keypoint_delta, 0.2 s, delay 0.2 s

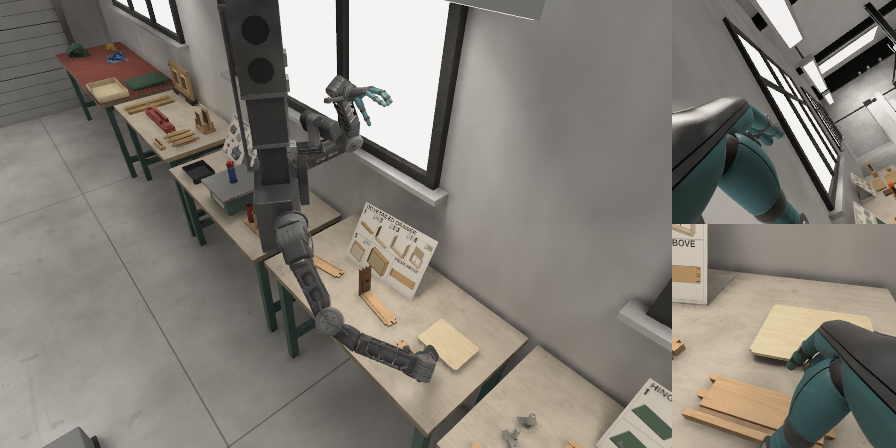R 288 1458 937, -30 86 41, 82 1 58, 60, tips 15 -4 124, 15 98 126, 6 43 74, -10 40 66. L 131 665 1413, 54 58 -61, -42 82 39, 96, tips 15 12 123, 21 -106 124, 4 -106 125, -13 -107 122. Base. Camera 2326, -1 64 77, 100 2 0

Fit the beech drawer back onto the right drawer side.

R493527503508499506493499495t500508500i500494500m500500500r500500499 L500500500t500500500
